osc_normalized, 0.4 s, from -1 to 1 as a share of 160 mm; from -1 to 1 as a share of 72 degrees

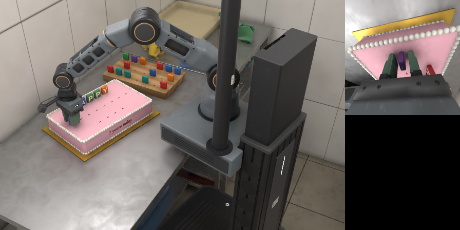R 465 366 91, 0 1 -100, 100 -6 0, 28. Base. Camera -643 1088 1082, 52 -60 -61, -76 -65 0

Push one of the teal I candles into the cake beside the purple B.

[0.000, -0.011, 0.177, 0.000, 0.000, 0.007, 0.40, 0.000, 0.000, 0.000]
